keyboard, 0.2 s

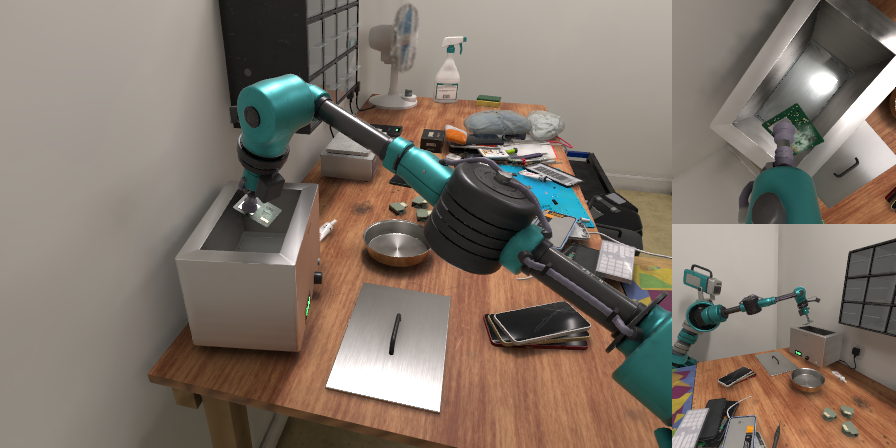R -133 330 618, -29 91 30, 71 -1 71, 0. Camera 554, 0 50 86, 100 0 0

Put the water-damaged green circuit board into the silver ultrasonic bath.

> a5 f36 w5
